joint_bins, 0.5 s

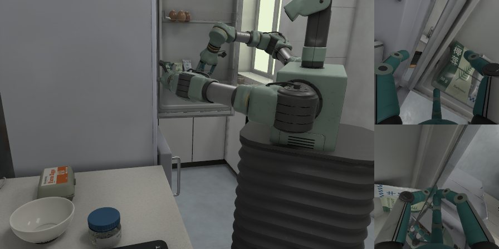R joints 127 61 -111 104 -134 107 65, 542 -428 1203, 44 -27 -86, -42 78 -46, 1, tips 0 -14 146, 5 3 145, -5 4 145. L joints 91 -19 -104 45 -1 -22 -95, 701 -331 1190, 71 -71 -6, -32 -39 86, 120, tips 0 68 147, 59 -34 147, -59 -34 147. Torso joints 422. Camera -8 968 1439, 39 -87 -32, -91 -41 2

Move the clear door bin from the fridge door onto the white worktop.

128 128 128 128 128 128 128 46 128 128 128 128 128 128 128 128 128 128 128 128 128 128 128 128 182 128 112 129 133 125 127 141 135 130 128
